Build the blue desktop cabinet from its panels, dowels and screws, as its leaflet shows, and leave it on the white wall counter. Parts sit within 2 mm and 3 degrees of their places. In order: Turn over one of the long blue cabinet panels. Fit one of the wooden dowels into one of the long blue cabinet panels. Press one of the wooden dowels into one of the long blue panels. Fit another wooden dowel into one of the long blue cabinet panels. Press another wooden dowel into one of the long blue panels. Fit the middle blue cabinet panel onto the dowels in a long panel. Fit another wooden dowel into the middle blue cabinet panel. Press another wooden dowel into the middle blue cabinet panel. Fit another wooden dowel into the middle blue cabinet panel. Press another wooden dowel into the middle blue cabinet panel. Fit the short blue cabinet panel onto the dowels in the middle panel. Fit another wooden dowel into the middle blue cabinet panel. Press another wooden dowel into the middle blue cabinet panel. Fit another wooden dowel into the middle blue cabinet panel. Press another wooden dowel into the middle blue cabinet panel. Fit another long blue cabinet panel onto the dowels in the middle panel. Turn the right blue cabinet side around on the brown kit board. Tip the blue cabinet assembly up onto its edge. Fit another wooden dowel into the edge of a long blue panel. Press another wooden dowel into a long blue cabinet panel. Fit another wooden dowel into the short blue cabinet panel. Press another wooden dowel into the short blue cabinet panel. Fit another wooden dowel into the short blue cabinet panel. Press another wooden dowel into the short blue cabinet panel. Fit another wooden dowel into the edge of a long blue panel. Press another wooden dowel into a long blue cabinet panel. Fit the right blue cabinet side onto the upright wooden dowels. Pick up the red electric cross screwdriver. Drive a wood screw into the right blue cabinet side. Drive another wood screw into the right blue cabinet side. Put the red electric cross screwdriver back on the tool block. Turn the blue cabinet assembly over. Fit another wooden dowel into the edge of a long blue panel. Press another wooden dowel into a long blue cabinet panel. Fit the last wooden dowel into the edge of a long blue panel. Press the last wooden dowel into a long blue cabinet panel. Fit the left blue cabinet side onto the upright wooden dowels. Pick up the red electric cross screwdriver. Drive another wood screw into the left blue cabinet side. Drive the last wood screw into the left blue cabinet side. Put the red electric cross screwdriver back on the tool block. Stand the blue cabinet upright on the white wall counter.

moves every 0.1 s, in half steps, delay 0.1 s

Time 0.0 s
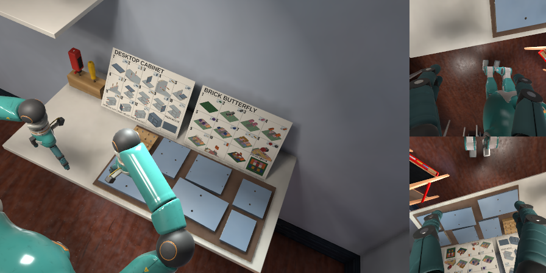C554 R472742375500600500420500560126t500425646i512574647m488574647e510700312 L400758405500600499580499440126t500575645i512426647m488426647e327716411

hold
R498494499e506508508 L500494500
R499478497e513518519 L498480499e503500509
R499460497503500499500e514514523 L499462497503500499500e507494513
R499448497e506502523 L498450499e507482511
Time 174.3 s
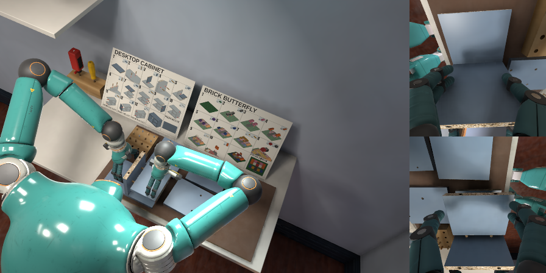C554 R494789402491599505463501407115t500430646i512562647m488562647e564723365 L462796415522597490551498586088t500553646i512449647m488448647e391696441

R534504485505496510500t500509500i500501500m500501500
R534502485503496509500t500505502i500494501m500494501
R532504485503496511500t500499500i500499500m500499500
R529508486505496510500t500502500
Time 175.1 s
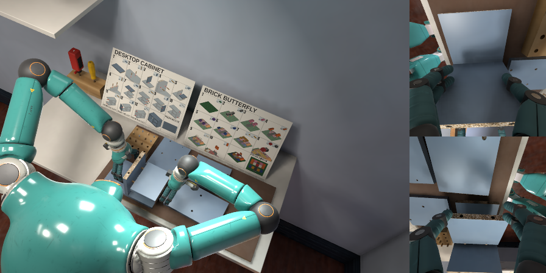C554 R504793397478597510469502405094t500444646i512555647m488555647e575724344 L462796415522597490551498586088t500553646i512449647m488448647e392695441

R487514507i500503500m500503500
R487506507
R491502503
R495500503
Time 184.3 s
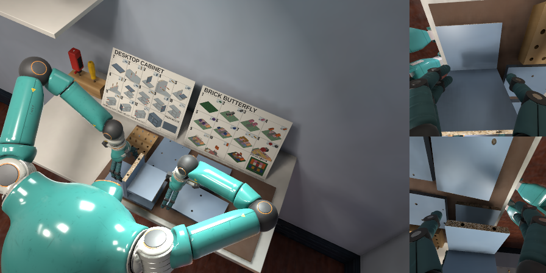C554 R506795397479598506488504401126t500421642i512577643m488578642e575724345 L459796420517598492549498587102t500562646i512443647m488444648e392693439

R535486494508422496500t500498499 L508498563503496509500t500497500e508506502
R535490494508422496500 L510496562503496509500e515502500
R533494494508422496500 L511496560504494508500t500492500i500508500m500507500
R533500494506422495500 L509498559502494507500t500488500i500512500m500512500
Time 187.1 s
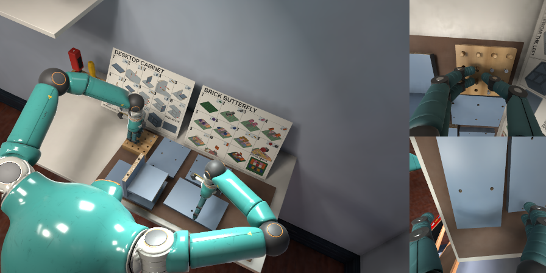C554 R540797390499600500546500589126t500413638i512586639m488586639e579721328 L464804462500600500540500592011t500515645i512487646m488487646e403706443

L500518500
L500512500
L500508500
hold
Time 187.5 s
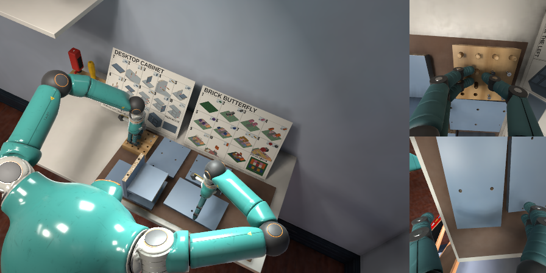C554 R540797390499600500546500589126t500413638i512586639m488586639e579721328 L465807462499600501540500592013t500516645i512486647m488486646e405708443

hold
Lt500498500i500503500m500503500
Lt500496500i500505500m500504500
Lm500504500
Lt500496500i500505500m500504500
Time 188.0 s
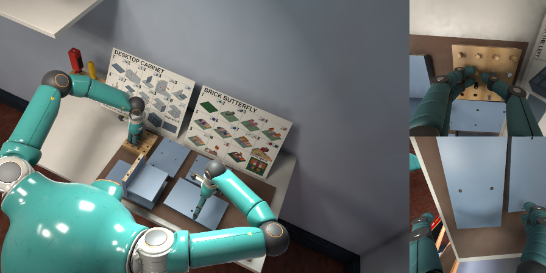C554 R540797390499600500546500589126t500413638i512586639m488586639e579721328 L465808462499600501540500592008t500513645i512489647m488488646e405708443

Lt500496500i500505500m500504500
Lt500496500i500505500m500504500
Lt500501500i500500499m500504500
Lt500498499i500503498m500501499
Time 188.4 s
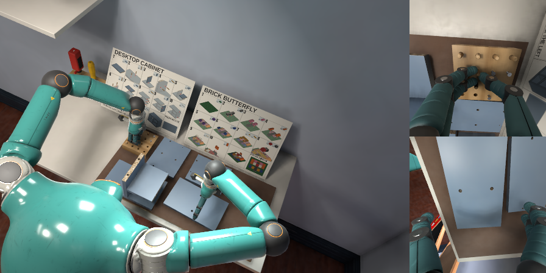C554 R540797390499600500546500589126t500413638i512586639m488586639e579721328 L465807462499600501540500592001t500511646i512492647m488493646e405708443

Lt500495498i500505498m500502499
Lt500493497i500506498m500502498
Li500506498
Lt500495498i500507497m500502499
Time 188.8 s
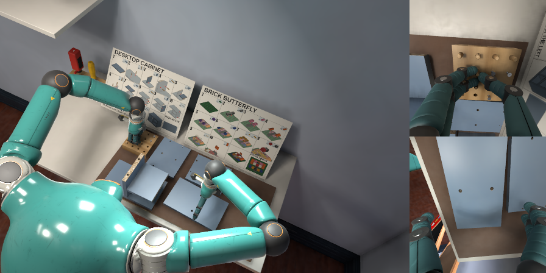C554 R540797390499600500546500589126t500413638i512586639m488586639e579721328 L465807462499600501540500592000t500509645i512492647m488495645e405708443

hold
hold
hold
L500498500
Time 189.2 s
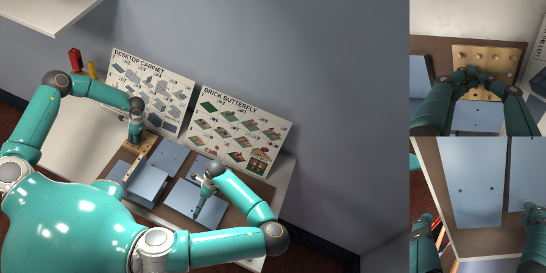C554 R540797390499600500546500589126t500413638i512586639m488586639e579721328 L465807462499600501540500592000t500509645i512492647m488496644e405708443

L500496500
L500488500
L500478500
L500464500
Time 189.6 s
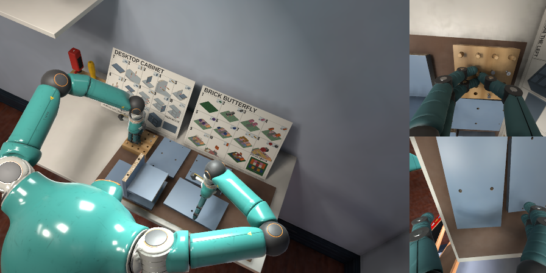C554 R540797390499600500546500589126t500413638i512586639m488586639e579721328 L465806462499600501540500592000t500509645i512492647m488496644e404708443

L500456500
L500470500
hold
L500500500
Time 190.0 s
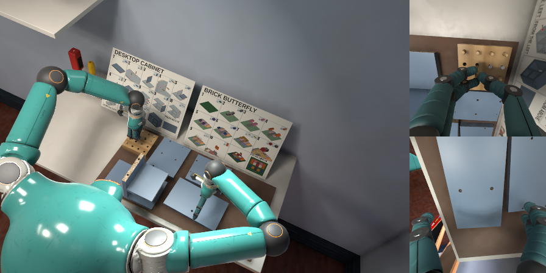C554 R540797390499600500546500589126t500413638i512586639m488586639e579721328 L465799462500600501540500592000t500509645i512492647m488496644e402703442

hold
hold
hold
L504484480498500499500
L509464459
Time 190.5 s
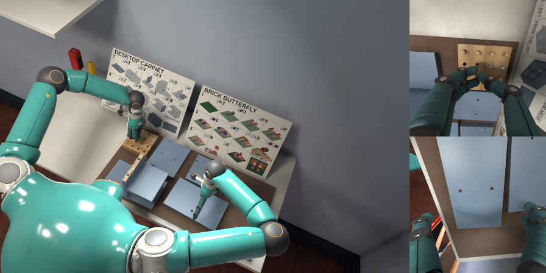C554 R540797390499600500546500589126t500413638i512586639m488586639e579721328 L465798460500600500540500592000t500509645i512492647m488496644e402703442

L515444440497502501500e503450484
L517434424
L517430417497502501500
L517426417
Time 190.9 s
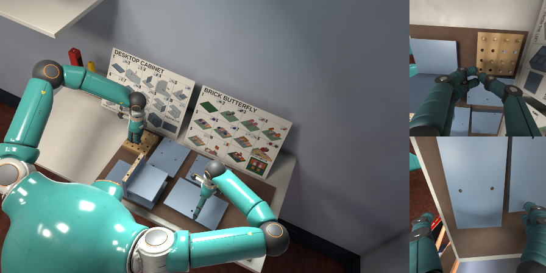C554 R541797390499600500546500589126t500413638i512586639m488586639e579721328 L468786447499600499540501592000t500509645i512492647m488496644e403694439

L517428417496500501500
L519428418496500501500
L517434424
L514444433497502501500
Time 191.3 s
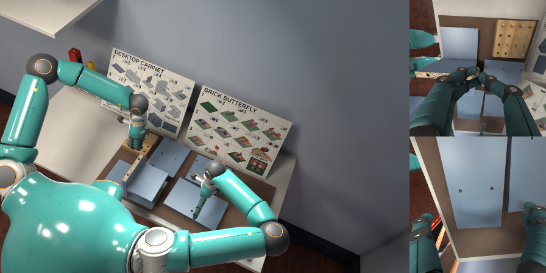C554 R540797390499600500546500589126t500413638i512586639m488586639e579721328 L472770429499600497540503591000t500509645i512492647m488496644e403683434

L510466449
L507488463496500501500
L504504480e510496495
L502512494
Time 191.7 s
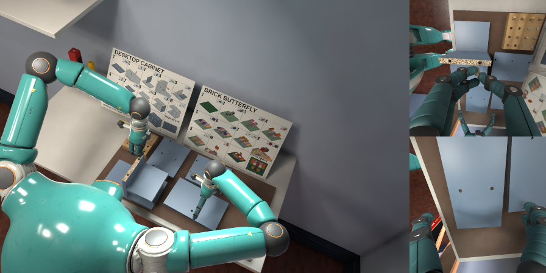C554 R540797390499600500546500589126t500413638i512586639m488586639e579721328 L474764419498600495541505591000t500509645i512492647m488496644e405678430

L502510501
L500508500
L500504500
hold
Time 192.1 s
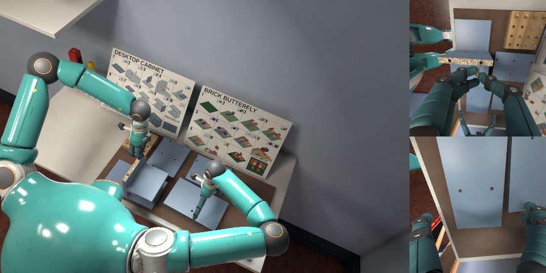C554 R540797390499600500546500589126t500413638i512586639m488586639e579721328 L474766419498600495541506591000t500509645i512492647m488496644e406678430

hold
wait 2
L499504502502500501500
L499510504504500499500
L500518506
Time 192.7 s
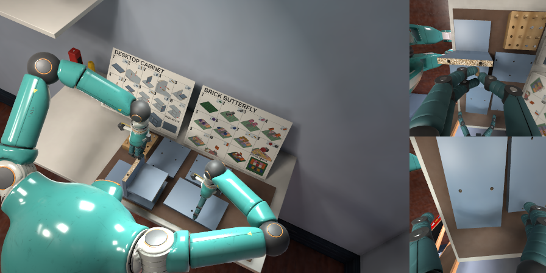C554 R540797390499600500546500589126t500413638i512586639m488586639e579721328 L474767419498600496541505591000t500509645i512492647m488496644e407678430

L500522506505500497500
L500522506
L499520504503500499500
L499516504t500497499i500508497
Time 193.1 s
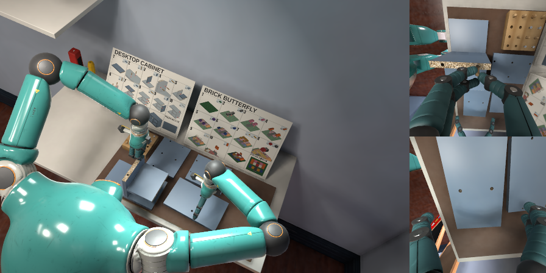C554 R540797390499600500546500589126t500413638i512586639m488586639e579721328 L474771420499600499541502591000t500509645i512492647m488496644e407679430

L499510502
L500506500
L500506500
L500506500
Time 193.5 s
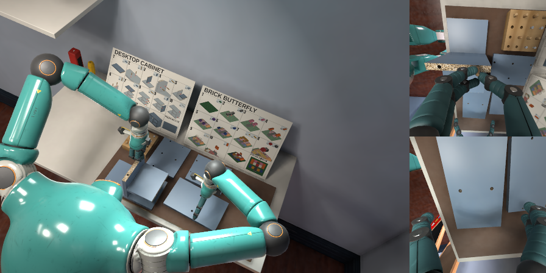C554 R540797390499600500546500589126t500413638i512586639m488586639e579721328 L473774420499600499541501591000t500509645i512492647m488497644e408680431

L502506501
L502506501
hold
hold
L500500500
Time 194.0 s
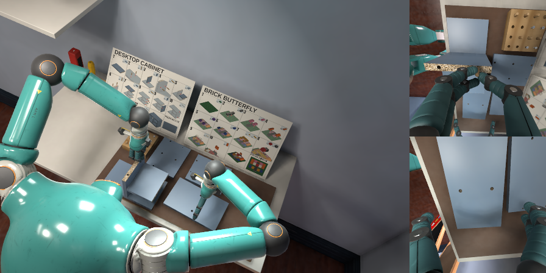C554 R540797390499600500546500589126t500413638i512586639m488586639e579721328 L473774420499600499541501591000t500509645i512492647m488497644e408680431

hold
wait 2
L500500500
hold
hold
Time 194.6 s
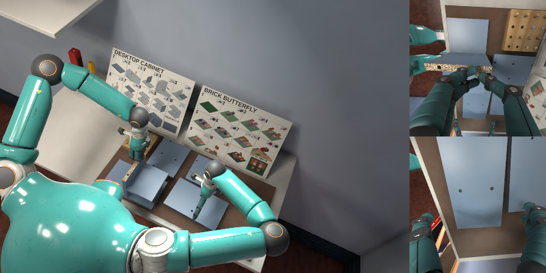C554 R540797390499600500546500589126t500413638i512586639m488586639e579721328 L473774420499600499541501591000t500509645i512492647m488497644e408680431

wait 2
Lt500498499i500503499
Lt500501500i500499500
Lt500502500i500498500m500498500
Lt500503500i500497500m500496500
Lt500504500i500496500m500495500
Lt500504500i500495500m500493501
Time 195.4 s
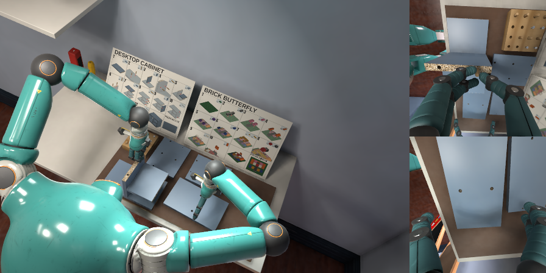C554 R540797390499600500546500589126t500413638i512586639m488586639e579721328 L473774420500600499541501591003t500512645i512489647m488494644e408680431

Lm500494501
Lm500495502
Lm500496501
L502496501
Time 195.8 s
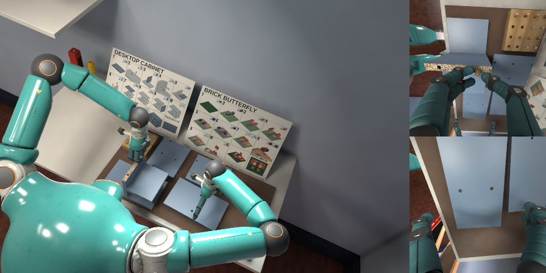C554 R540797390499600500546500589126t500413638i512586639m488586639e579721328 L473774420500600499541501591012t500515645i512485647m488488646e408680431

L502486501m500498501
L500474500t500501500
L500474500
L497486501
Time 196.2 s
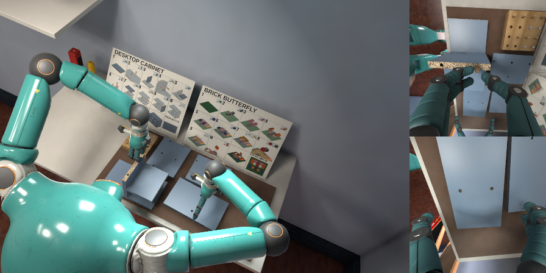C554 R541797390499600500546500589126t500413638i512586639m488586639e579721328 L474770420500600499541501591013t500515645i512485647m488485647e407679430

L499496502
hold
hold
L499500497
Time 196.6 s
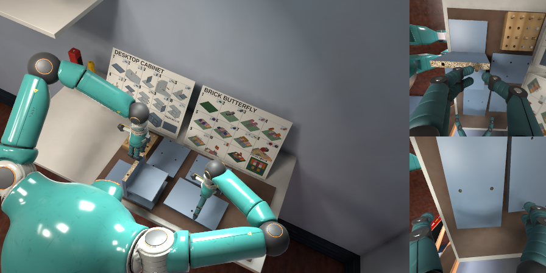C554 R541797390499600500546500589126t500413638i512586639m488586639e579721328 L473769421500600499541501591014t500516645i512485647m488485647e406679430

L492500491499500502500
L487498488497500503500
L486500490495500503500
L490502493495500503500
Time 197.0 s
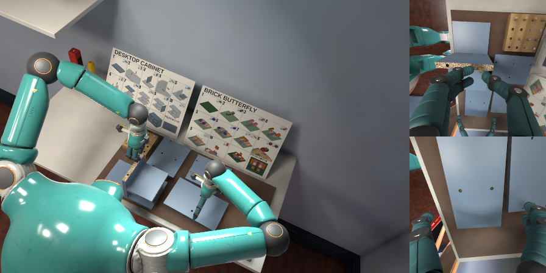C554 R540797390499600500546500589126t500413638i512586639m488586639e579721328 L472769419498600497541503591014t500516645i512485647m488485647e406678430

L495504496
L499504497
L500504500
L500506500
